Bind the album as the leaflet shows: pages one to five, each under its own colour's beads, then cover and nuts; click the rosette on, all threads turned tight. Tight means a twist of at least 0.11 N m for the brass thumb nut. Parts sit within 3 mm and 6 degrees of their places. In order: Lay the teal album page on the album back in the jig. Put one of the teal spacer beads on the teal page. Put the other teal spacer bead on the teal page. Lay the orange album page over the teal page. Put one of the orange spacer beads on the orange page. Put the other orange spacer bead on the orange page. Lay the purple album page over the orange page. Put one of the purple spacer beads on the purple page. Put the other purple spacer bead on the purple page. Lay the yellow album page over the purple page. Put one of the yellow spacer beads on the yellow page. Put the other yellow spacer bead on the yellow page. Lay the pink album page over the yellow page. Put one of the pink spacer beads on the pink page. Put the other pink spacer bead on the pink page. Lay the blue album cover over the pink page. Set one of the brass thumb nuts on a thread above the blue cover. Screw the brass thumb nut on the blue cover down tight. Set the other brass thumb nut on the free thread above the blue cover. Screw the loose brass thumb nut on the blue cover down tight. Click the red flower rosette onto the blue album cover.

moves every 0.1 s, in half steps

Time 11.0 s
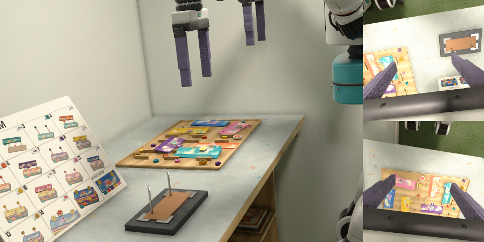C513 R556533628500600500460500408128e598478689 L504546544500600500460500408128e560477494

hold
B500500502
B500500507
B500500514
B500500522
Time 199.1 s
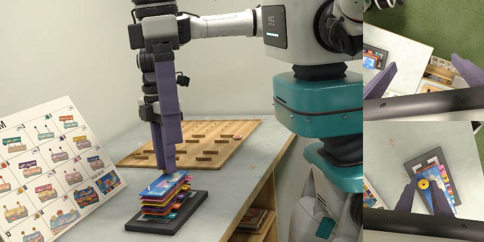C513 R480594517500600500563500422033e493514590 L490546426500600500509500400128e563477408

R500500500500436500500
R500500500500478500500
hold
hold
R500500500500510500486
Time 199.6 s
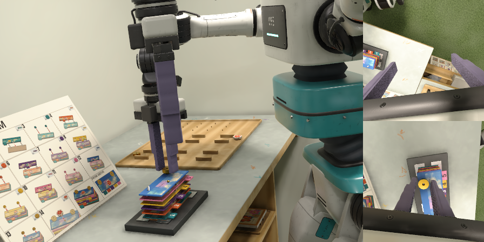C513 R480594517500600500576500434033e493513590 L490546426500600500509500400128e563477408

R500500500500524500500
R500500500502558500500
R500500500502590500500
R500502500500606500500
R498502500500610500500
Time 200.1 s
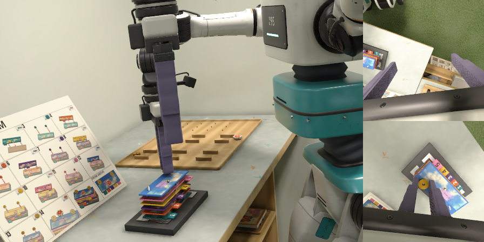C513 R480594517500600500513500401024e493513589 L490546426500600500509500400128e563477408

R500502500500610500500
R500502500500610500500
R500502500500610500500
R500502500500610500500
R500502500500608500500e500492496
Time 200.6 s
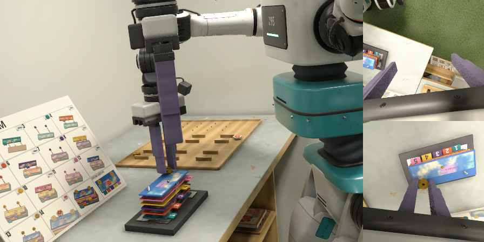C513 R480594517500600500421500439024e493512589 L490546426500600500509500400128e563477408

R500502500500608500500
R500504500500610500500
R500504500500610500500
R500504500500610500500
R500504500500610500500e502486498
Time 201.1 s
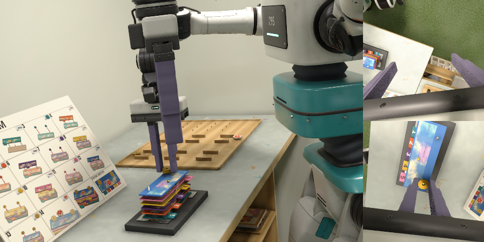C513 R480594517500600500407500537024e493510589 L490546426500600500509500400128e563477408

R500504500500610500500
R500504500502610500500
R500504500502608500500
R500504500500608500500
R500504500500610500500
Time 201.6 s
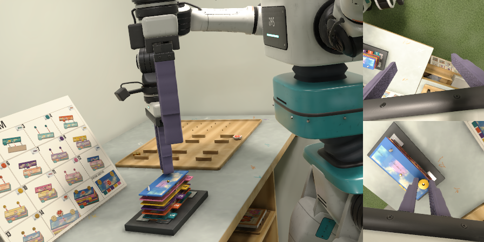C513 R480594517500600500485500599024e494507588 L490546426500600500509500400128e563477408

R500504500500610500500
R500504500500610500500
R500504500500610500500
R500504500500610500500
R500504500500610500500
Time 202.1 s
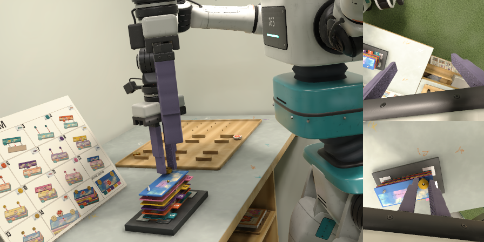C513 R480594517500600500578500562024e494504587 L490546426500600500509500400128e563477408

R500504500500608500500e503484492
R500504500500602500500
R500504500500564500500
hold
hold
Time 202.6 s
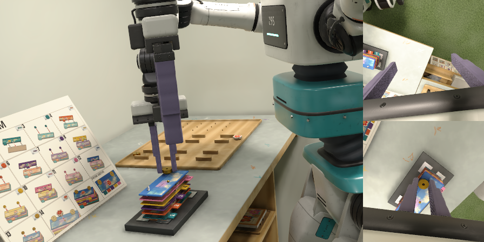C513 R480594517500600499600500508024e495501586 L490546426500600500509500400128e563477408

R500504500500500500500
hold
R500504500500498500510
R500502500500490500509
R500502500500476500500
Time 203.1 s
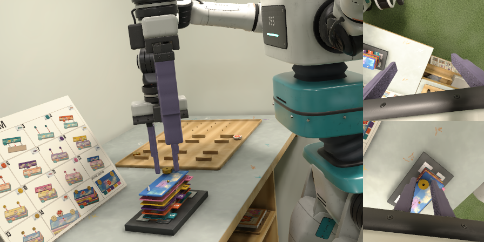C513 R480594517500600500599500513034e495501586 L490546426500600500509500400128e563477408

R500500500500444500500
R500500500500414500500
R500500498500400500500
R500498500500398500500
R500498500500400500500
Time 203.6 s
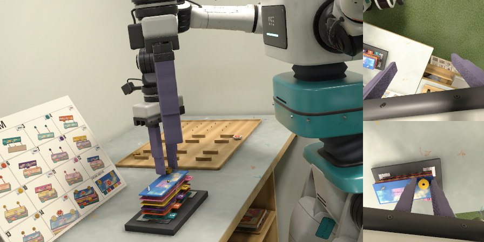C513 R480594517500600500557500582033e494504587 L490546426500600500509500400128e563477408

R500500500500400500500
R498500500500398500500
R500500500500398500500
R500500500500398500500
R500500500498398500500
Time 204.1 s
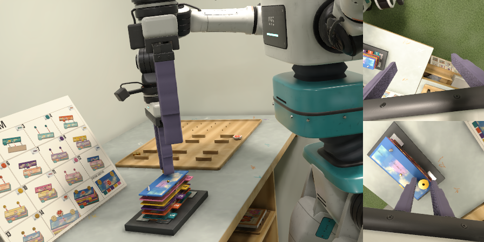C513 R479594517500600500465500594033e494508588 L490546426500600500509500400128e563477408

R500500500498398500500e500500502
R502500500500398500500
R500500500500398500500
R500502500500400500500
R500500500500400500500
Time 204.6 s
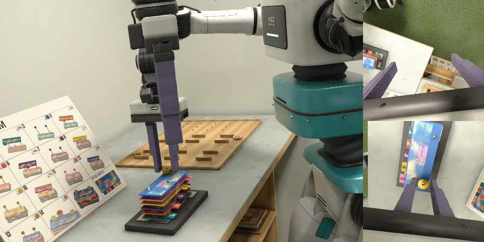C513 R480594517501600500403500525033e493509589 L490546426500600500509500400128e563477408

R500500500500398500500
R500500500500398500500
R500500500500398500500
R500500500500398500500
R500500500500400500500
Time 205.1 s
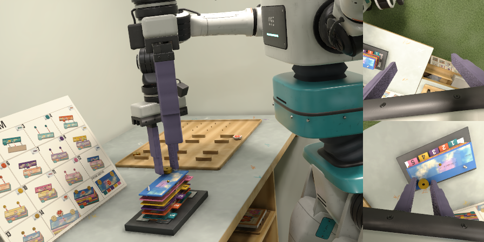C513 R480594517500600500425500434033e493511589 L490546426500600500509500400128e563477408

R500500500500400500500
R500500500500398500500
R500500500500398500500
R500500500500398500500
R500500500500398500500e500498500
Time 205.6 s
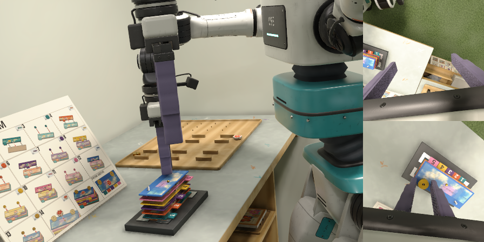C513 R480594517500600500512500401033e493513590 L490546426500600500509500400128e563477408

R500500500500406500500
R500500500500442500500
R500502500500480500500
hold
hold
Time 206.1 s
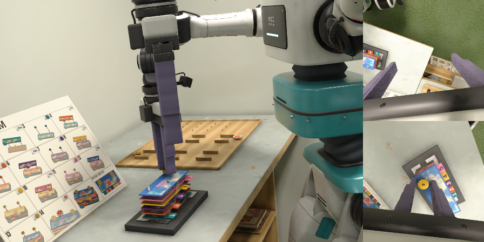C513 R480594517500600500546500411033e493513590 L490546426500600500509500400128e563477408

R500500500500510500486
R500500500500524500500
R500500500500554500500
R500500500500584500500
R500500500500598500500
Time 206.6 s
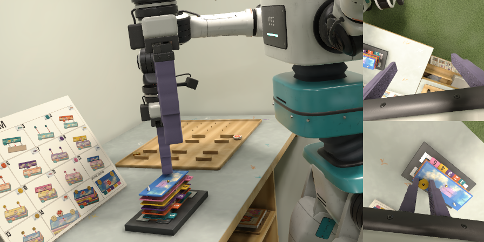C513 R480594517500600500498500400023e493513590 L490546426500600500509500400128e563477408

R498502500500602500500
R498502500500602500500
R498502500500602500500e500494496
R498502500500602500500
R498502500500602500500
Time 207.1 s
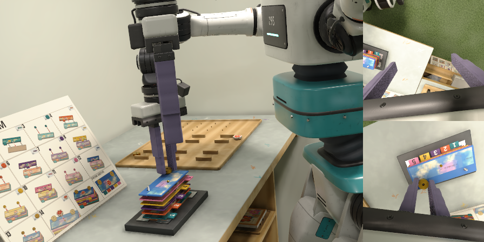C513 R480594517500600500417500445023e493512589 L490546426500600500509500400128e563477408

R498502500500602500500
R498502500500602500500e500490494
R498502500500602500500
R498502500500602500500
R500502500500600502500
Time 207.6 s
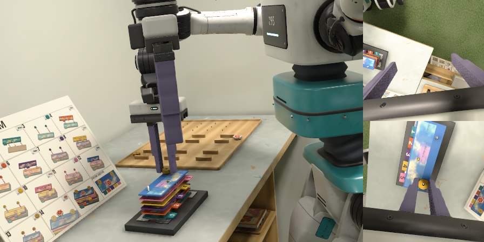C513 R479594517501600500407501538023e493510589 L490546426500600500509500400128e563477408

R500502500500600502500
R498502500500602500500
R498502500500602500500
R498502500500602500500
R498502500500602500500e502482494
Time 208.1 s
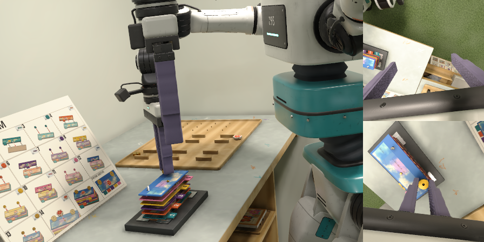C513 R479594517501600499478501598023e493508589 L490546426500600500509500400128e563477408

R498502500500602500500
R500502500502602500500
R500502500502602500500
R500502500500602500500
R500502500500602500500
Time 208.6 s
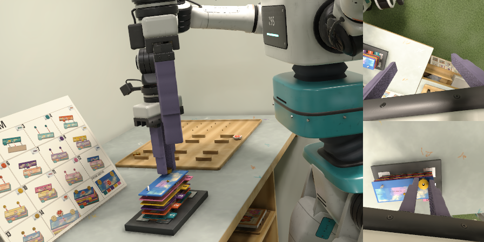C513 R479594517500600500568500573023e494504587 L490546426500600500509500400128e563477408

R500500500500600500500
R500500500500600500500
R500500500500594500500
R500500502500560500500
hold
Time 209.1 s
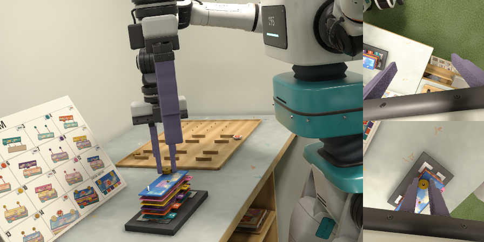C513 R480594517500600499600500508023e495502586 L490546426500600500509500400128e563477408

hold
hold
R500500500502492500510
R500500500502476500500
R500500500500442500500
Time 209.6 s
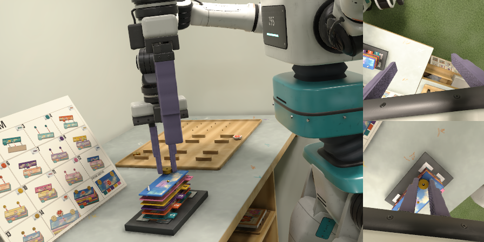C513 R480594517500600500598500522023e495502586 L490546426500600500509500400128e563477408

R500498500500408500500
R500498500500394500500
R500500500498392500500
R500500500498390500500
R500498500500390500500
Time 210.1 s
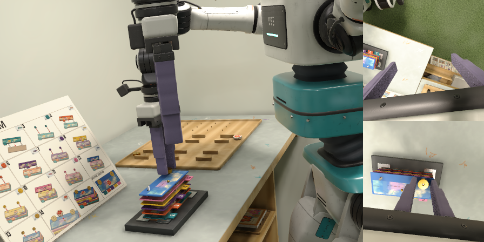C513 R480594517501600500534500594033e494506588 L490546426500600500509500400128e563477408

R498498498500390502500
R500500500500390500500
R500500500500390500500
R500500500500390500500
R502502500500390500500
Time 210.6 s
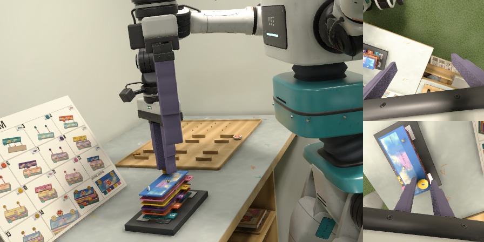C513 R480594517500600500435500576033e493509588 L490546426500600500509500400128e563477408

R500500500500392500500e500502502
R500500500500392500500
R500500500500390500500
R500500500500390500500
R500500500500390500500
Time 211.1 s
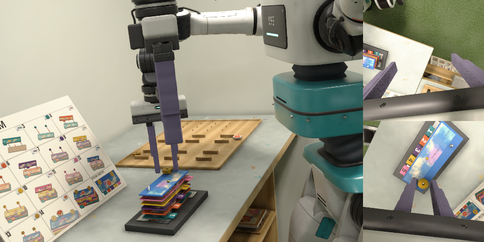C513 R479594517500600500401500483033e493510589 L490546426500600500509500400128e563477408

R500500500500390500500
R500500500500390498500
R500500500500392498500
R500500500500392500500
R500500500500390500500
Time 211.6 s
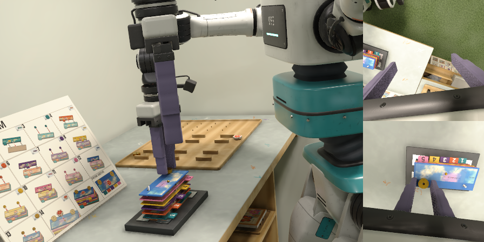C513 R480594517500600500465500406033e493513589 L490546426500600500509500400128e563477408

R500500500500390500500
R498502500500390500500e500498498
R500500500500390500500
R500500500500390500500
R500500500500398500500
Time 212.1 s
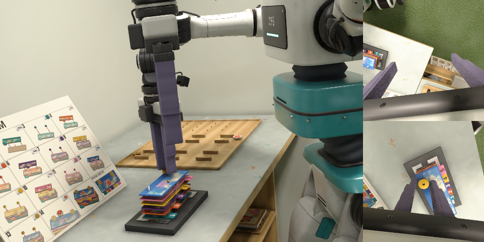C513 R480594517500600500563500422033e493513590 L490546426500600500509500400128e563477408

R500500500500438500500
R500500500500478500500
hold
hold
R500500500500510500486
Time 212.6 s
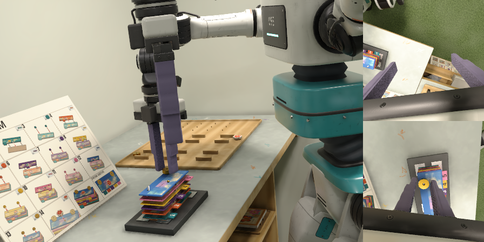C513 R479594517500600500576500435033e493514590 L490546426500600500509500400128e563477408

R500500500500524500500
R500500498500558500500
R500500500500592500500
R500502500500608500500
R500502500500610500500
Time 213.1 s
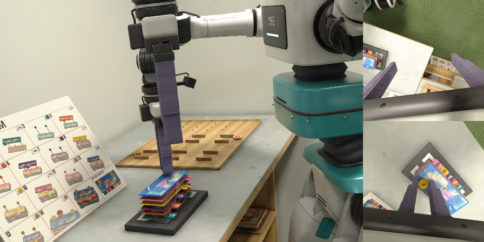C513 R480594517500600500513500401024e493514589 L490546426500600500509500400128e563477408

R500502500500610500500e500492496
R500502500500610500500
R500502500500610500500
R500502498500608500500
R500502498500608500500
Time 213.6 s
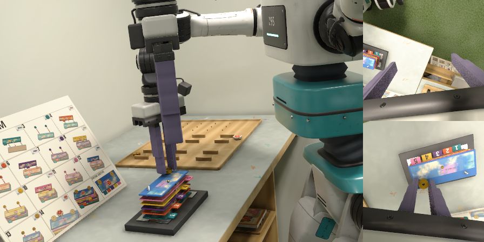C513 R480594517500600500421501439024e493512589 L490546426500600500509500400128e563477408

R500502498500610500500
R500502498500610500500
R500502498500610500500
R500502498500610500500e500490496
R498502498500610502500
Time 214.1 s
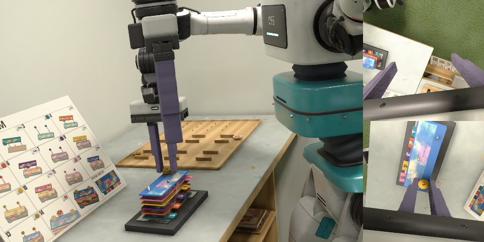C513 R480594517501600500407501538024e493510589 L490545426500600500509500400128e563477408

R498502498500608502500
R498502500500608500500
R498502500500610500500
R498502500500610500500e502486496
R498502500500610502500
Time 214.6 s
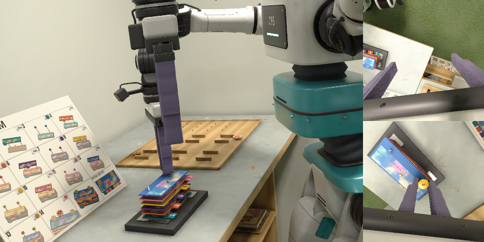C513 R480594517501600500485501599024e494508588 L490546426500600500509500400128e563477408

R498502500500610502500
R498502500500610500500
R500502500500610500500
R500502500500610500500
R498502500500608500500
